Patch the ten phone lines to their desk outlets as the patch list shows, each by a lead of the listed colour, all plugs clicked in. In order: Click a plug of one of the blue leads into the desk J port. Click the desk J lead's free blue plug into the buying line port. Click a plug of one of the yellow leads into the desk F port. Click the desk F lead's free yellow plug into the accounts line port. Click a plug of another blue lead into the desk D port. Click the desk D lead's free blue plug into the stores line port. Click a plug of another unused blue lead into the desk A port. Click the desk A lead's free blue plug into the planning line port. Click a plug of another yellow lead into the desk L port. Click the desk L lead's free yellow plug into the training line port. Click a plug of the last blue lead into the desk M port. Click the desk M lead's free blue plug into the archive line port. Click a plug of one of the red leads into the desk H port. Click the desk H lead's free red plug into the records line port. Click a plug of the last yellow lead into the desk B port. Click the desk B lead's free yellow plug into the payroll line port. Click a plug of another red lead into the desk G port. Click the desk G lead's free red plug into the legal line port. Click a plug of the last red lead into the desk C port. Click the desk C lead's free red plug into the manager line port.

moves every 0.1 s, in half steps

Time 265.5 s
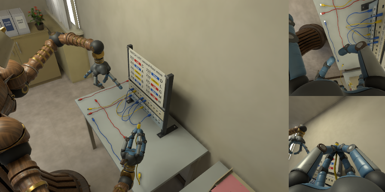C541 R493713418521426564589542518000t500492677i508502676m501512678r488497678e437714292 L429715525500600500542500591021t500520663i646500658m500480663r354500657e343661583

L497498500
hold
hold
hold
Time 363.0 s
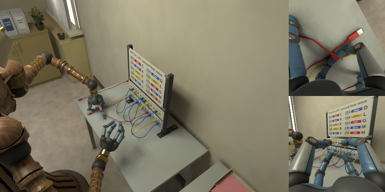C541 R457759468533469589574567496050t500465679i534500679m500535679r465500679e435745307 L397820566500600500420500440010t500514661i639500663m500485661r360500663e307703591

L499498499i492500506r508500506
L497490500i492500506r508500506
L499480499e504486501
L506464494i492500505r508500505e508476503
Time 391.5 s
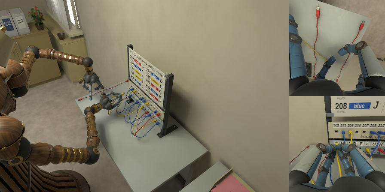C541 R451780565578497563546571446002t500490678i510500678m500511678r489500678e419772419 L389783591500600499400500492021t500520662i644500659m500479663r354500657e286692590

R535558507497512503500
R534542506497508503500
R534530506
R531522506
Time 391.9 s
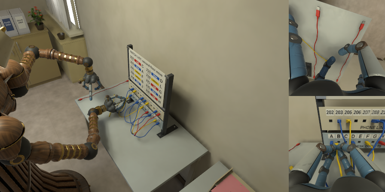C541 R459791567582500557541571442002t500490678i510500678m500511678r489500678e416771425 L389783591500600499400500492021t500520662i644500659m500479663r354500657e286692590

R527516504
R521510501500500500500e504488513
hold
hold
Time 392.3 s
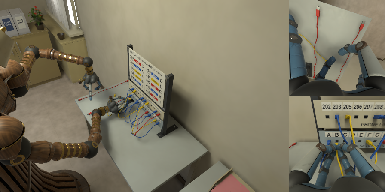C541 R464794568582500557541571442002t500490678i510500678m500511678r488500679e416769426 L389783591500600499400500492021t500520662i644500659m500479663r354500657e286692590

hold
hold
hold
hold
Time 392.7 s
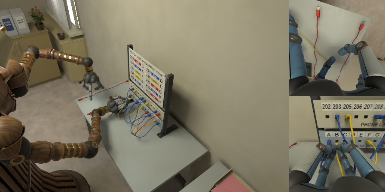C541 R464794568582500557541571442002t500490678i511500678m500511678r488500679e416769426 L389783591500600499400500492021t500520662i644500659m500479663r354500657e286692590

hold
L500496494
hold
L500498497
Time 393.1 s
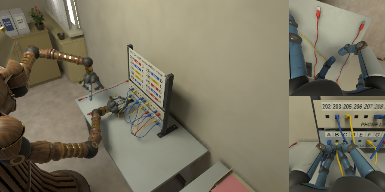C541 R464794568582500557541571442002t500490678i511500678m500511678r488500679e416769426 L389783591500600499400500492021t500520662i644500659m500479663r354500657e286692590

hold
hold
R501498499501500501500
R503498500503500503500
R506498503506502506500
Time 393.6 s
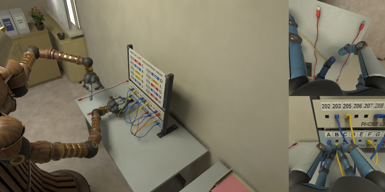C541 R464794568582500557540572443002t500490678i511500678m500511678r488500679e416769427 L389783591500600499400500492021t500520662i644500659m500479663r354500657e286692590

R510498504510504510500
R511496506508504511500
R508496506507502510500
R510496504506500506500
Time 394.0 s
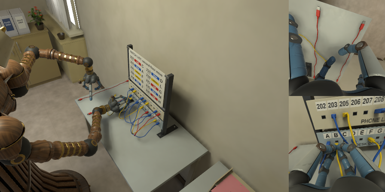C541 R467794570583503555533578446002t500490678i511500678m500511678r488500679e415768429 L389783591500600499400500492021t500520662i644500659m500479663r354500657e286692590

R508498503503500503500
R508496503
R507496504
R507498504
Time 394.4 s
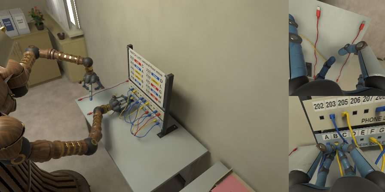C541 R469794571583503555532579447002t500490678i511500678m500511678r488500679e415767431 L389783591500600499400500492021t500520662i644500659m500479663r354500657e286692590

R507498504
R513498507
R516498510
R514498508e503480520
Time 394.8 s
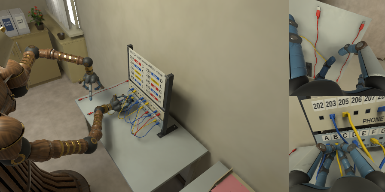C541 R470794572583503555532579447002t500490678i511500678m500511678r488500679e415766432 L389783591500600499400500492021t500520662i644500659m500479663r354500657e286692590

R518498510
hold
hold
R508498503
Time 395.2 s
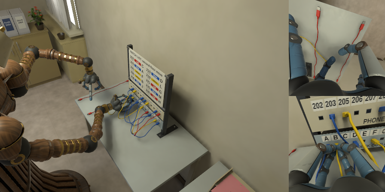C541 R471794573583503555532579447002t500490678i511500678m500511678r488500679e415764433 L389783591500600499400500492021t500520662i644500659m500479663r354500657e287692590

R504498499
R501498499
hold
hold
R500498497
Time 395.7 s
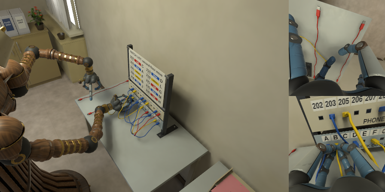C541 R471794573583503555532579447002t500490678i511500678m500511678r488500679e415765433 L389783591500600499400500492021t500520662i644500659m500479663r354500657e287692590

R499498496
R496498496
Ri479500487m500480487
Rt500507495i487500491m500487491r514501490
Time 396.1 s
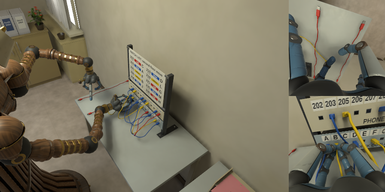C541 R471794573583503555532579447002t500490678i511500678m500511678r488499679e416765433 L389783591500600499400500492021t500520662i644500659m500479663r354500657e286692590

R497498497t500495499i501500497m500501497r499501497
Rt500488501i512500500m500511500r489501500
R496498496t500487502i513501502m500513502r487501501
Ri514501503m500512503r487500503
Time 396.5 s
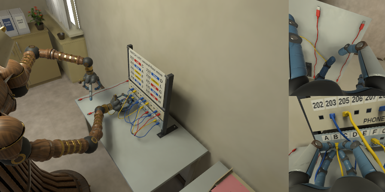C541 R471794573583503555532579447024t500478679i521500678m500521678r478500678e415765432 L389783591500600499400500492021t500520662i644500659m500479663r354500657e286692590

Ri509500502m500505502r491500502
Ri506500501m500501500
hold
hold
Ri500499500r500499500
